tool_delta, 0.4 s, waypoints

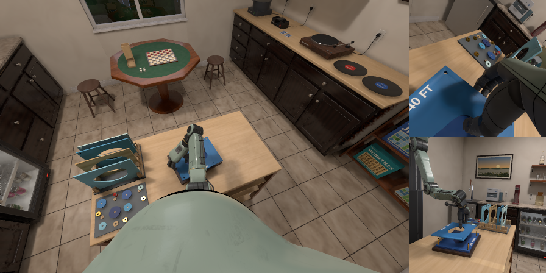R -152 874 432, -3 100 2, -85 -2 -53, 55, tips 20 17 149, 31 93 150, 8 91 149, -14 52 68. Base. Camera 972, 0 80 59, 100 0 0

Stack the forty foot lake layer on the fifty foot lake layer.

R500500497500500500485t503540490i498478495m499480494r500500500 B500500500
